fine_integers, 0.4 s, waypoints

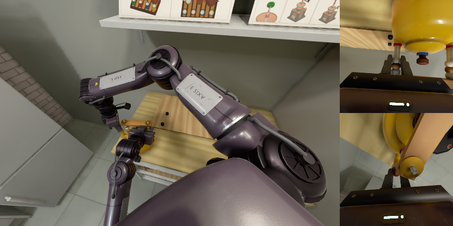R 574 -20 123, 0 0 -100, -98 20 0, 16. L 464 -153 135, 55 -62 -57, 75 67 0, 21. Base. Head -35 48. Camera 120 -45 647, 55 -38 -74, -57 -82 0
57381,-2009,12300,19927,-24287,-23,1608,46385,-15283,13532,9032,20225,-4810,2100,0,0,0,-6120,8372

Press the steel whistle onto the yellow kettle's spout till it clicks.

57392,-2030,12415,19928,-24292,-24,2708,46422,-15318,13463,9014,20221,-4789,0,3,2,3,-6102,8368
